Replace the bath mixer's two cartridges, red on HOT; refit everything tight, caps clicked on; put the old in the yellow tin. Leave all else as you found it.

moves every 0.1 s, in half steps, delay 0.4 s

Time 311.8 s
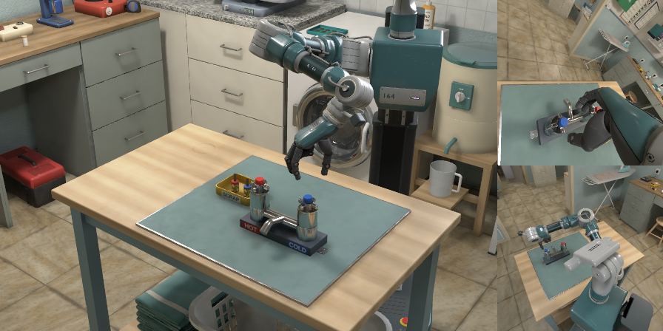C528 R535688614500600499401500486058t515510625i525583626m507583626r490539563l478539557e511627685

R508494515
Rl500500501
hold
hold
hold
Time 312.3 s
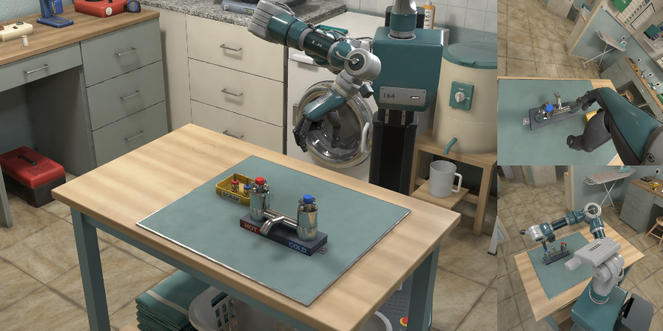C528 R540679625500600499401500486060t515509625i523584626m507584625r490540566l479539559e512618691

hold
hold
hold
hold
hold
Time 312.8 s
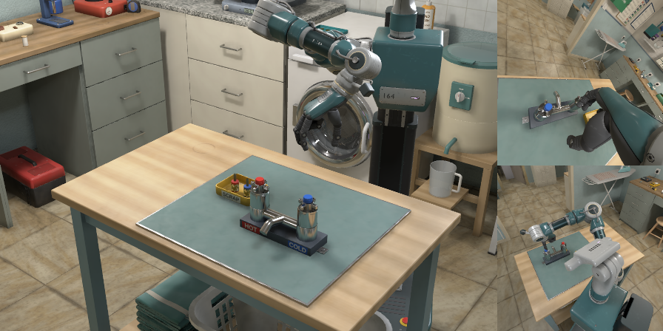C528 R540679626500600500401500486060t515509625i523584626m507584625r490540566l479539560e512618691

hold
hold
hold
hold
hold
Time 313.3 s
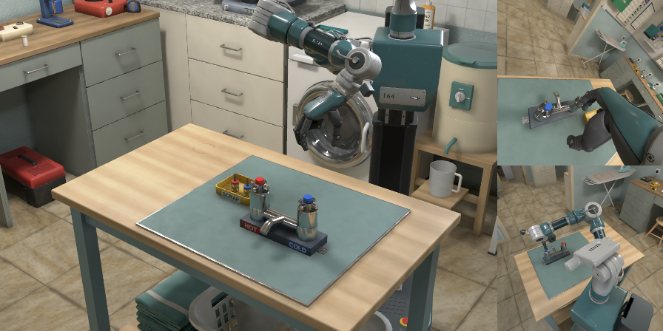C528 R540679626500600500401500486060t515509625i523584626m507584625r490540566l479539560e512618691

done
